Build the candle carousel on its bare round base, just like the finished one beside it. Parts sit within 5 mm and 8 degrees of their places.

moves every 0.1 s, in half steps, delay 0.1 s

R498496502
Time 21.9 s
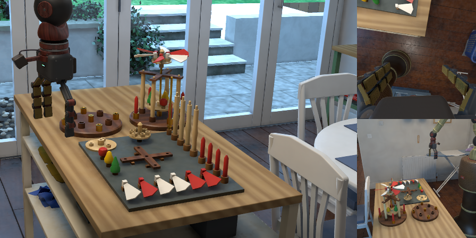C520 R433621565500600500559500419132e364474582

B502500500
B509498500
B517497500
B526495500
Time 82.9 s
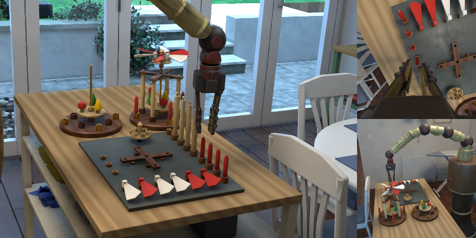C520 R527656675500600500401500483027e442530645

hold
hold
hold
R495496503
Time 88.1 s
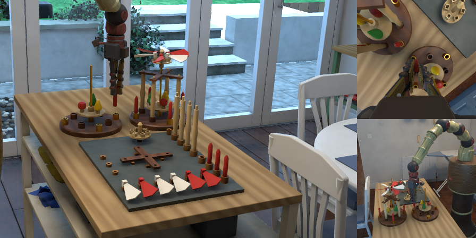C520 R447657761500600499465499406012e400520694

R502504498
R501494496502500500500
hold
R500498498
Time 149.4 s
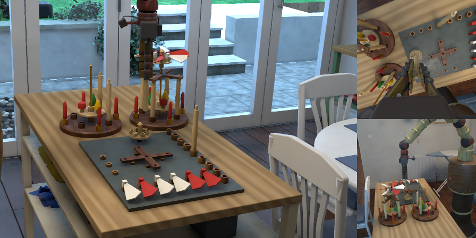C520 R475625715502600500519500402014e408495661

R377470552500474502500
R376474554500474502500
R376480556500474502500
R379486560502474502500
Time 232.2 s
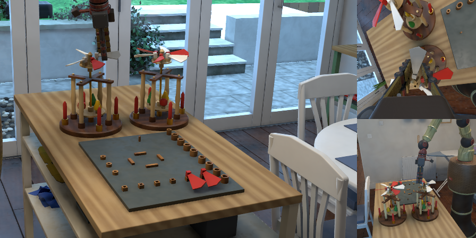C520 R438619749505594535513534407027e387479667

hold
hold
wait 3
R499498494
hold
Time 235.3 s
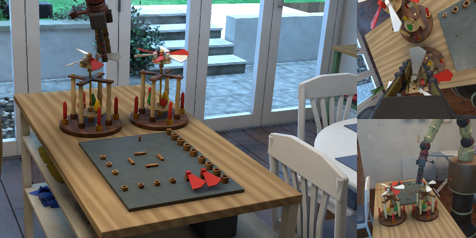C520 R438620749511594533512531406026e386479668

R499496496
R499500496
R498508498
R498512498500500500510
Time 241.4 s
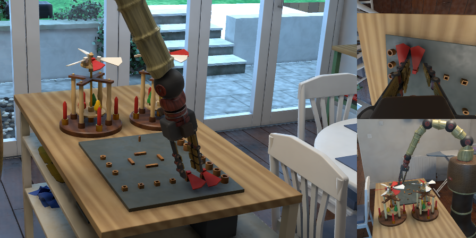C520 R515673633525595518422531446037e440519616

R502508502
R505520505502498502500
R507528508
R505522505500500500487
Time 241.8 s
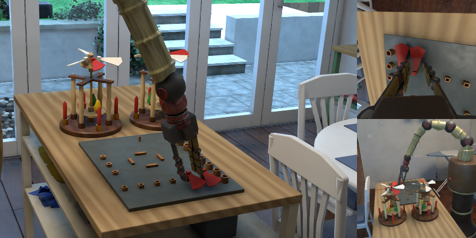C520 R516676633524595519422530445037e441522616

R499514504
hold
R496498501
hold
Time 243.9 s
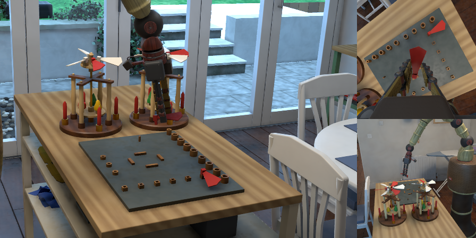C520 R492640662519598509503508400026e419491634

R421432592477410503500
R420436591478410506500
R421436592478410506500
R421442592480410508500
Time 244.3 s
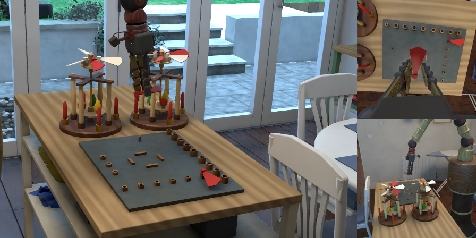C520 R476627680514599502561493421026e406481644

R421444592480410508500
R421446592481410510500
R422448590483410513500
R422452590485410515500
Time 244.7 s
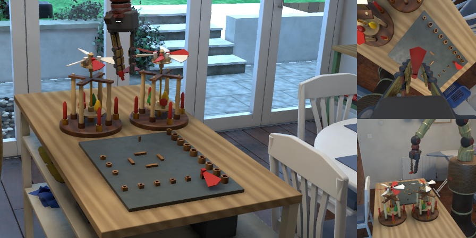C520 R460616699510599495596489473026e395476652

R424456590485410515500
R424460590487410516500
R422462590488410518500
R422464590490410520500
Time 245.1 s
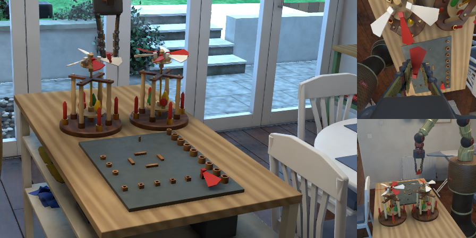C520 R445608717506599488594499535026e387475661

R422470588489410522500
R424476588489410522500
R422484588491412523500
R424496588493414525500
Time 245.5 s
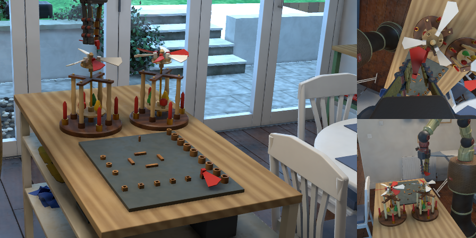C520 R429603736501598481554515583026e381478671

R427510583495418525500
R439534569495430523500
R452552553498446518500
R472562527499468512500
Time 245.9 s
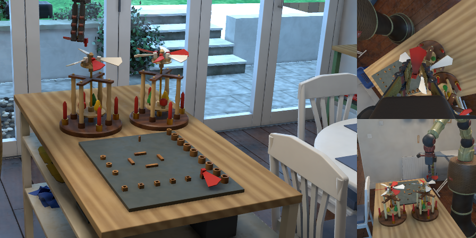C520 R414607752497597475501525597026e377486684

R488552508
R499530496
Re507506514
Re506502511
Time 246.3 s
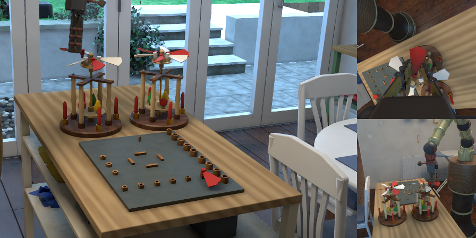C520 R412617755496597474491525596026e378493690

hold
hold
hold
Re506502511
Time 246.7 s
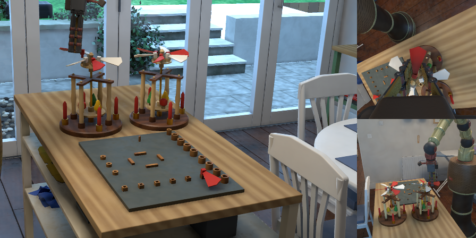C520 R412617755496597474491525596026e378493690

R504496493
Re508500510
Re506502511
hold
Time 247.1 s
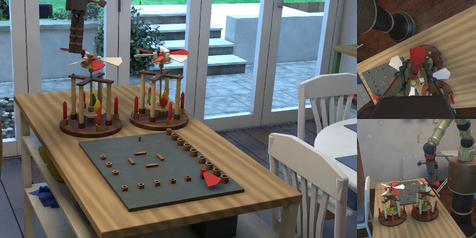C520 R413617754496597474491525596026e378493690

hold
R499498496
hold
R502500492
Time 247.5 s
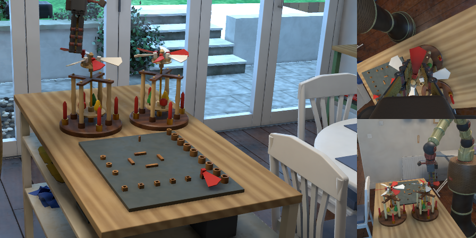C520 R413617754496597474491525596026e378493690

R504504491
R504506491
R501506494
R500506498
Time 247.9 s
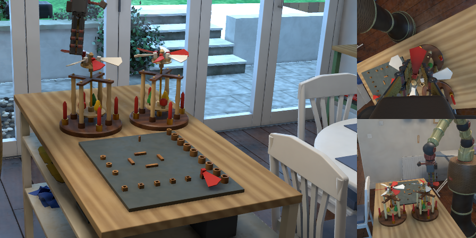C520 R413618753496597474491525596026e379493690

R498506498
R498504498
hold
hold
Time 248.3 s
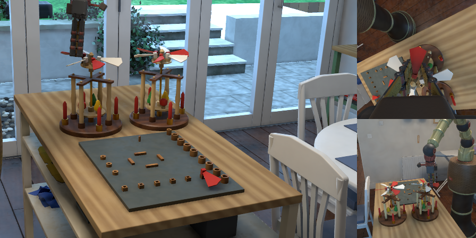C520 R413620753496597474491525596026e379494691

hold
hold
R499502496
R501506496500498500510
R501506496
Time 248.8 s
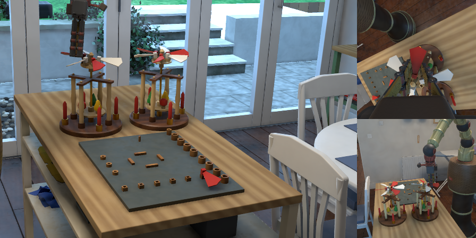C520 R413620753496597474491525596026e379494691

R500502498
R498498498
hold
hold
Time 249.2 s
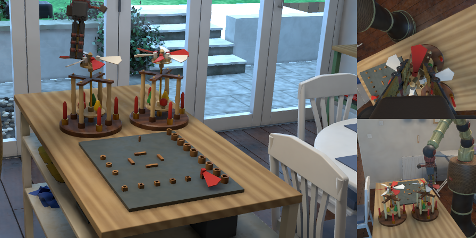C520 R413622753496597474490525596037e379495691

hold
hold
hold
hold
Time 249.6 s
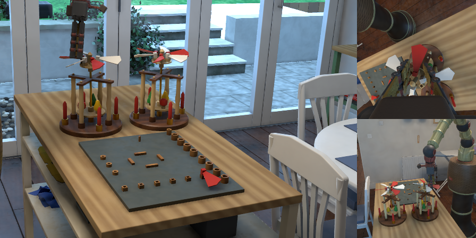C520 R413621753496597474490525596037e379495691

hold
R500474502
R503450505502504498500
R515432495503516495500
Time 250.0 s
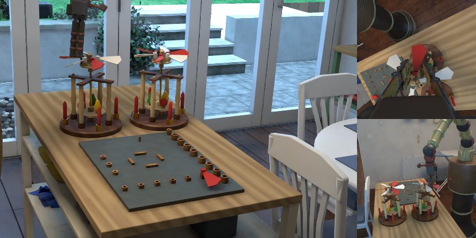C520 R414619754496597474491525596037e379495691

R530436476502530490500
R551450449503552484500
R568468430504570480500
R578486418507580477500
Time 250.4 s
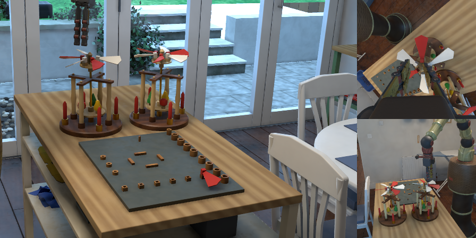C520 R421608748498597478519522596037e380487684

R579496416507582477500
R577504414509584477500
R577508414509586477500
R578514412510586480500
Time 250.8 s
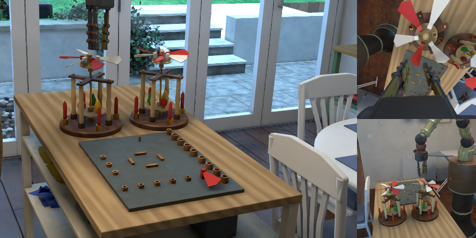C520 R438608732502599485571510569037e385481673

R578516410510586482500
R580518411512586484500
R580522411513586484500
R578524410513586484500
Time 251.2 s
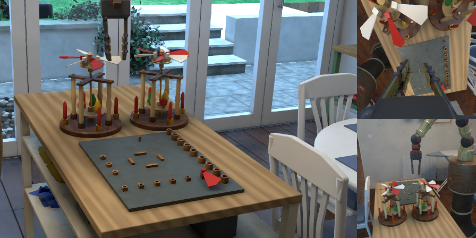C520 R454612715506599491599496516037e391479663

R576528410515586487500
R578530412517586487500
R578532410517586489500
R578534410518586492500
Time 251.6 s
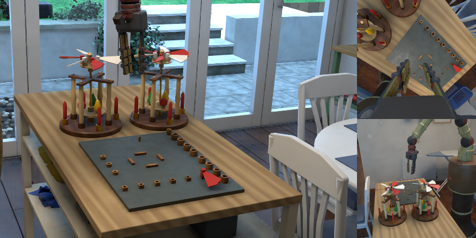C520 R471619697510599497589490456037e399480654

R578538410518586492500
R578542410520586494500
R578542410522586494500
R580546411521586496500
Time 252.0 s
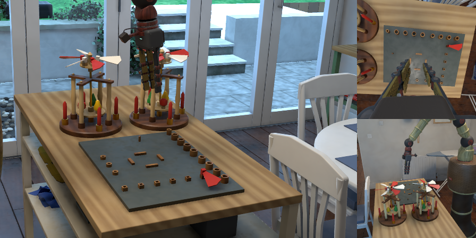C520 R487627680514599504547496412037e409484645

R578550410523584497500
R578556412523584499500
R578558412525584499500
R575566414526582501500
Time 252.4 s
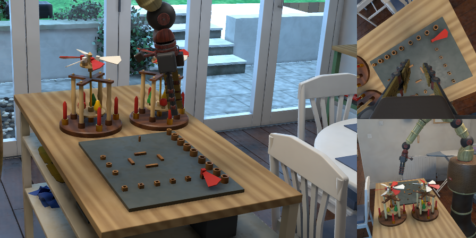C520 R504638662519598510489512401037e420492635

R573570415526580501500
R568580420524576503500
R562586429524570503500
R548590445520556502500
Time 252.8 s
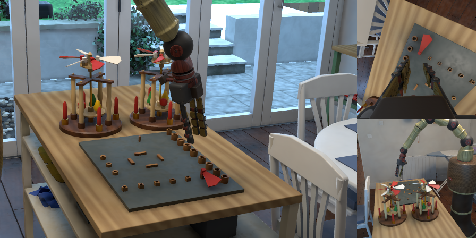C520 R520654645523596516439527425037e433506625

R535586460514540501500
R519572479508522500500
R506554493504510499500
R500528500
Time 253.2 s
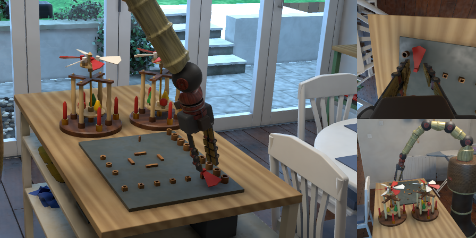C520 R527671637525595519422531446037e441522619

hold
hold
hold
hold
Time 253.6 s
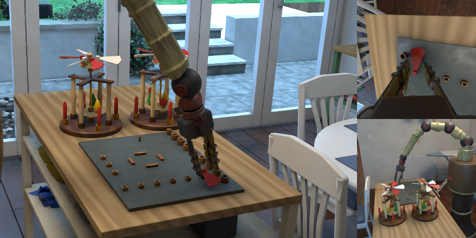C520 R527673637526595519422532446037e443526618

hold
hold
R495496505
hold
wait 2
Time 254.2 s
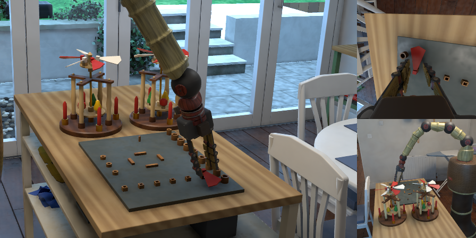C520 R527673638526595519422532446037e442526619

R500508502498500502500
R503520505
R505526507
R505522505500500502487
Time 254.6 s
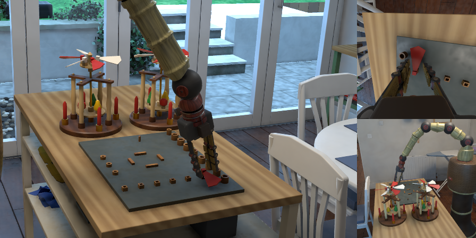C520 R527675639525595518422530446037e444528620

R501512504
R498504502
hold
hold
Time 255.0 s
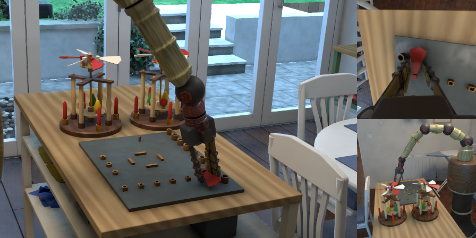C520 R528679639524596518421529446032e445532620

hold
hold
R498496502500500498495
R498494502
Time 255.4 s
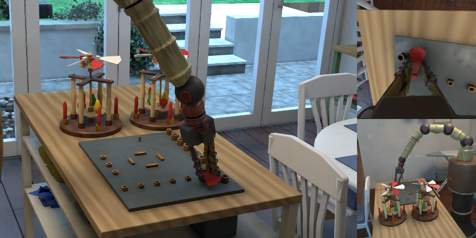C520 R528679639524596518421530446027e445532620

R496480499
R496464501
R495446503500498500500
R490438508500496502500
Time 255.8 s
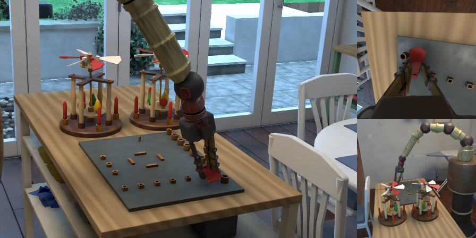C520 R528675639525595518422530446027e444529620

R478420526498486502500
R461408549496476501500
R444404574493466503500
R433408588491458502500
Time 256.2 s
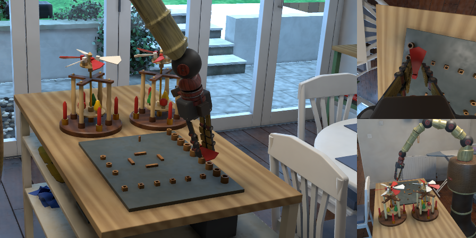C520 R523659646523596518428529437027e439516622

R427414597491452502500
R426420599493452503500
R421426602495450505500
R421430604495448505500
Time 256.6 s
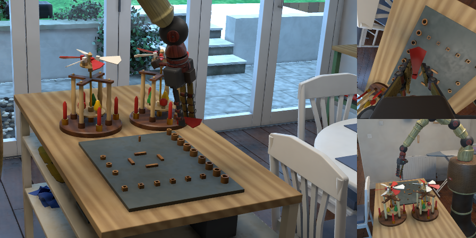C520 R509643665516597519452524416027e428501632

R419432606495448503500
R419434606497448504500
R416438607500446502500
R418440609500446502500
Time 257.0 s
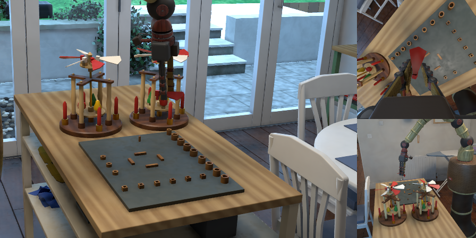C520 R492630686507598519485520403027e417491641

R418444609502446502500
R417446611502446502500
R417448611504444503500
R415450611504444503500
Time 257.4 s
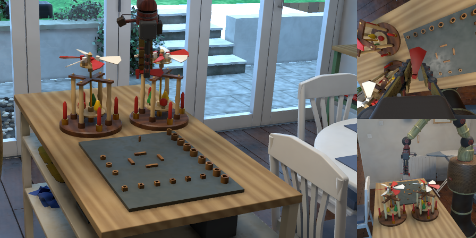C520 R476619708499598520521520404027e407485649

R415452611505444503500
R415456613508444502500
R415462613510444502500
R413468613510444502500
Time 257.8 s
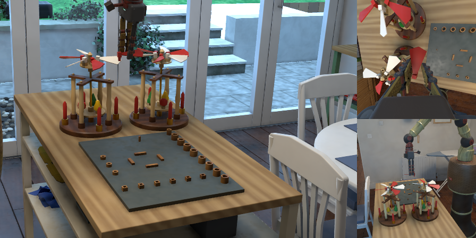C520 R458610730491597521556523420027e399483658

R415476613510444500500
R415486611512444501500
R424508599512450501500
R438526581512460501500
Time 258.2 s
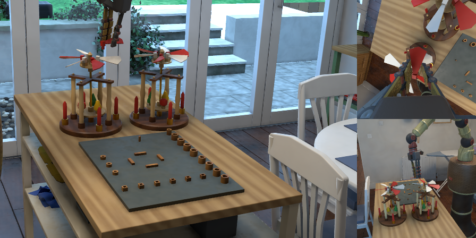C520 R441607753482596522581527449027e394485668

R462542547508476502500
R484544519506488501500
R496530501
hold
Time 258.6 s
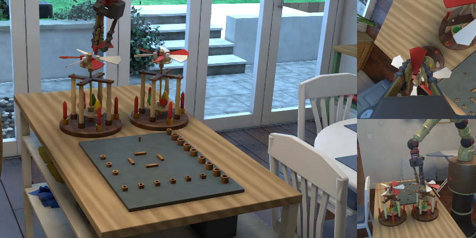C520 R434615762478595522588529463027e394492676

hold
hold
hold
R500498498
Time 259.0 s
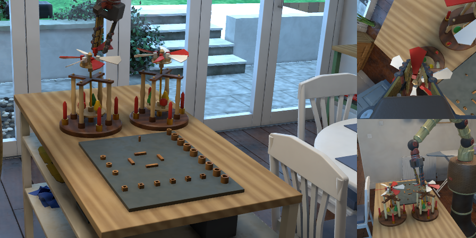C520 R434616762478595523588529463027e394492676

R501498496
R504498493
hold
hold
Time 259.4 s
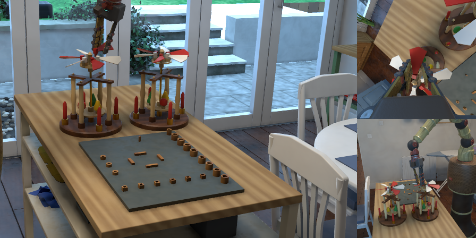C520 R434616761478595523588529463027e394492676

hold
hold
R497500495
R495504493
R497506493
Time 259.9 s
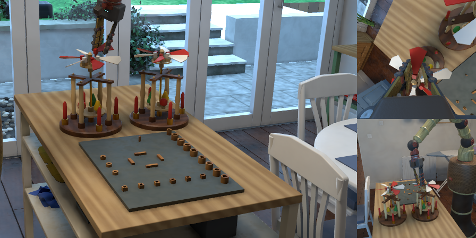C520 R434617761478595523588529463027e394492676

R499506496
R498506498
R498508498
hold
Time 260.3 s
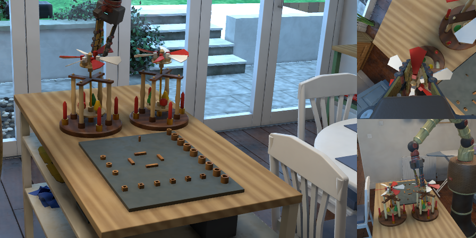C520 R434619761478595523588529463027e395493677

hold
hold
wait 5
R497494495
hold
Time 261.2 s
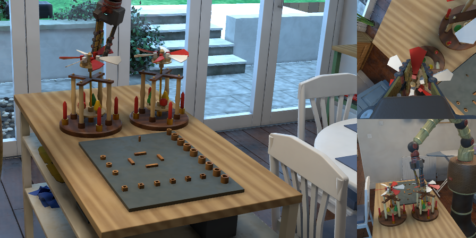C520 R434619761478595523588529463027e395494677

hold
hold
hold
R500502498
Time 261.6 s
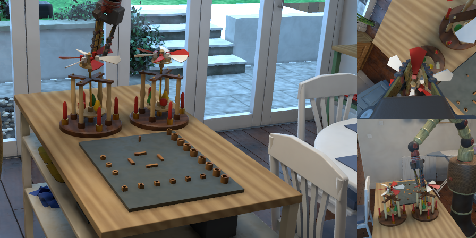C520 R434619761478595523588529463027e395493677

R499508496500500500510
R499508496
hold
hold
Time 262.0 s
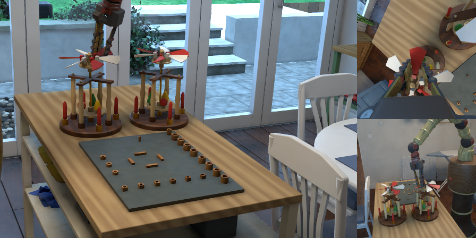C520 R434621761478595523588529463027e395494677

R499496496
hold
hold
hold
